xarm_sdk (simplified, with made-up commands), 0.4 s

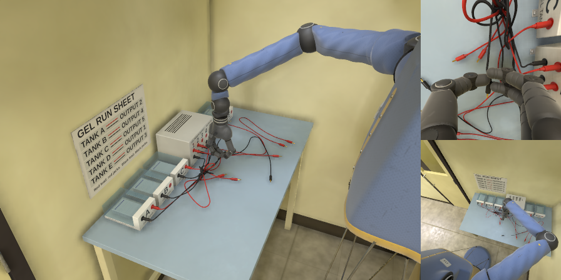R 751 -260 88, 0 0 -100, 99 -11 0, 0, tips 0 -13 160, 15 1 159, -15 10 161. Base. Camera 136 843 1016, 43 -71 -55, -86 -51 -2
arm.set_servo_cartesian([750.9, -259.7, 88.2, 179.8, -0.3, 83.9])
arm.set_gripper_position(0)
arm.move_thumb(0.0, -12.7, 160.3)
arm.move_index(15.2, 1.3, 159.4)
arm.move_middle(-15.2, 10.0, 160.8)
base.move(0.0, 0.0, 0.0)

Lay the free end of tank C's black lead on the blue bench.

arm.set_servo_cartesian([747.3, -231.5, 93.5, 179.9, -0.4, 84.4])
arm.move_thumb(0.0, -2.0, 153.2)
arm.move_index(15.2, -3.6, 156.5)
arm.move_middle(-15.2, 1.0, 155.9)
